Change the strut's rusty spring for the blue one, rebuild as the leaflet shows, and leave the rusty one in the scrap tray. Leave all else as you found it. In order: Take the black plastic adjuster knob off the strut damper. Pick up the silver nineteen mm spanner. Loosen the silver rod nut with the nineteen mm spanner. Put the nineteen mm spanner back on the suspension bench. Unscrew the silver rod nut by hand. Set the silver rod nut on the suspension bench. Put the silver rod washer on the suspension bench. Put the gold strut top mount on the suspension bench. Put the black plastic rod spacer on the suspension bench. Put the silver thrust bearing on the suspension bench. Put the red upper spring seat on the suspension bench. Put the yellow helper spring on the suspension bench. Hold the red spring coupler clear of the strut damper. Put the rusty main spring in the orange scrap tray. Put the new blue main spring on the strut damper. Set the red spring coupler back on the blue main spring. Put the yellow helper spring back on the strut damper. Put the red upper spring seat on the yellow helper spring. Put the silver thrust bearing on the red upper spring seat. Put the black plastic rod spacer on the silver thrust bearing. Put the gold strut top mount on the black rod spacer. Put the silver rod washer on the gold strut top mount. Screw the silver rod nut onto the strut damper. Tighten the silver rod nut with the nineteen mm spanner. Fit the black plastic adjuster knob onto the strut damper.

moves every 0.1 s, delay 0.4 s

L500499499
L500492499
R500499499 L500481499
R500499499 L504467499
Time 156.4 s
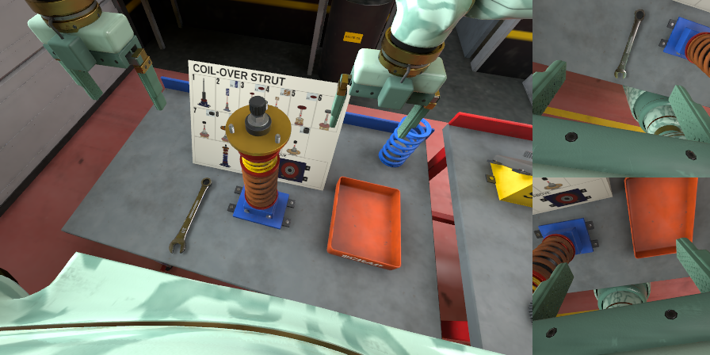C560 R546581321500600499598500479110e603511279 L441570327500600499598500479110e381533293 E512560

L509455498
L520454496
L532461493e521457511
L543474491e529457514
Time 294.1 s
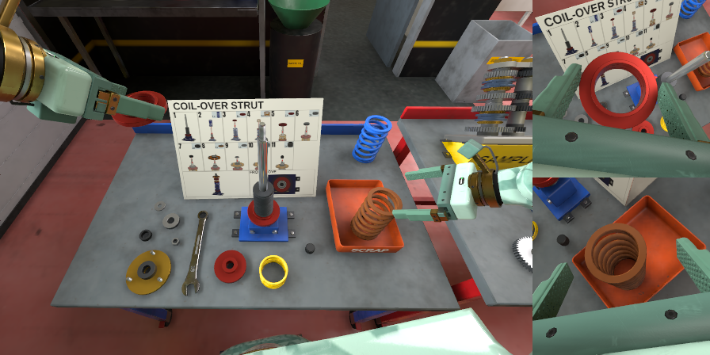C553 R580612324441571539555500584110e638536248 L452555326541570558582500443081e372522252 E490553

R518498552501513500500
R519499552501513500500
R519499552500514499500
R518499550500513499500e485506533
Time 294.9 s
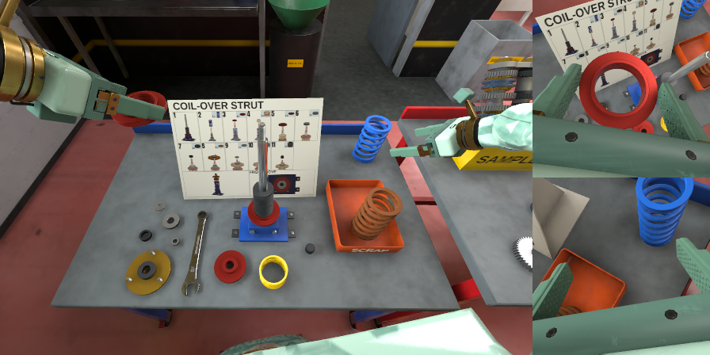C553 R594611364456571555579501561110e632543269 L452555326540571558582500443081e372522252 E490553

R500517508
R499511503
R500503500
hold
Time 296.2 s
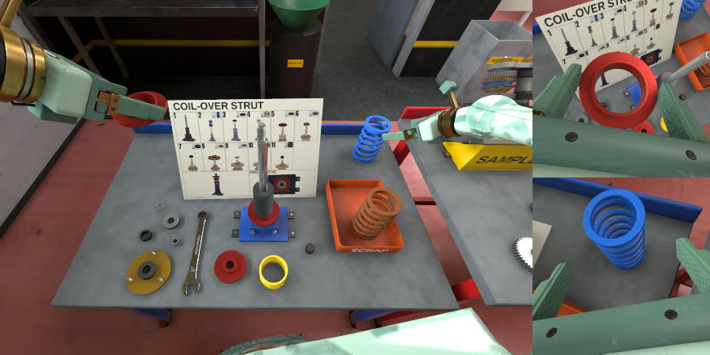C553 R599618381465570562587500550110e625548282 L452556326541571558582500443081e372522252 E490553

R483517527
R485516522
R489514516
R493512512
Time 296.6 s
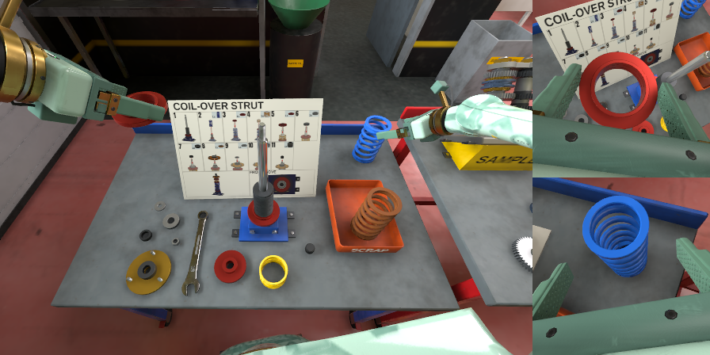C553 R594622388464571561587500550110e619553288 L452556326540571558582500443081e372522252 E490553

R494511510
R496507507
hold
hold
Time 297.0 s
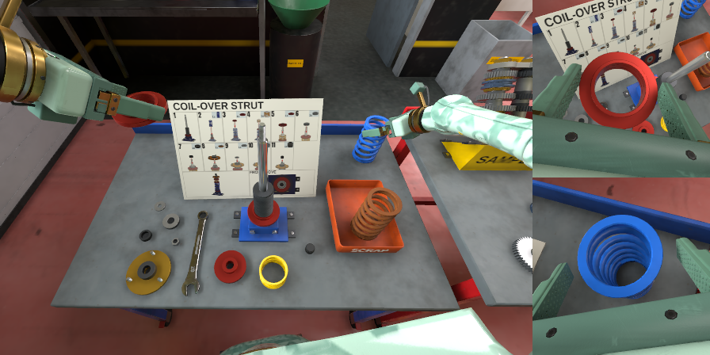C553 R590628395464571561586500550110e611558295 L452556326540571558582500443081e372522252 E490553

R501499499
hold
R500500500500500500460
R500499500500500500460
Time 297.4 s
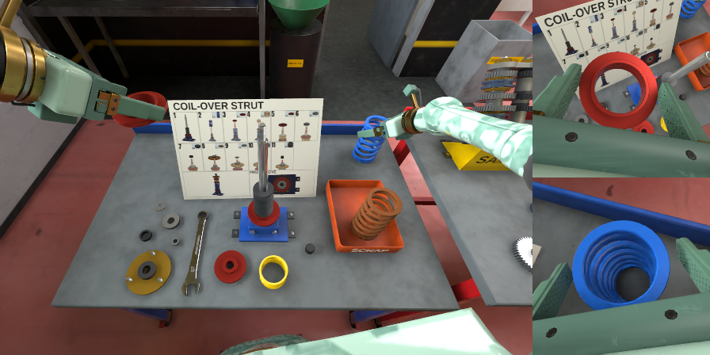C553 R588631397465571561587500550110e605562298 L452556326541571558582500443081e372522252 E490553

R500499499500500500460
R500499499500500500490
R500497499500500500490
R500487499500500500490
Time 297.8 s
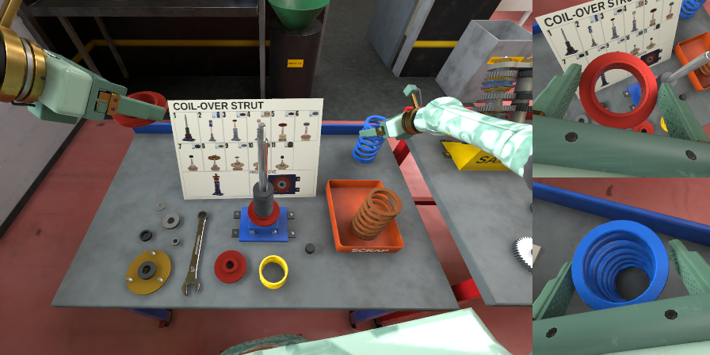C553 R588631398465571561587500550080e605562298 L452556326541571558582500443081e372522252 E490553

R500474499e514479498
R496458496501499500500
R490447490500498500500
R483445484500496501500
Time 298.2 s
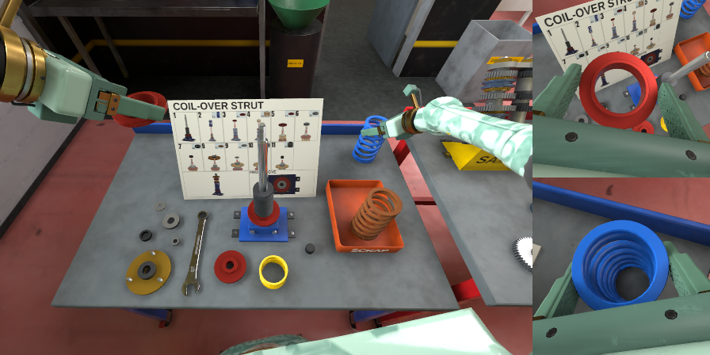C553 R588631397465571561587500550081e605561297 L452556326541571558582500443081e372522252 E490553

R477448479501494501500
R474451477501493501500
R474451477500493501500e514475487
R474451478500494500500
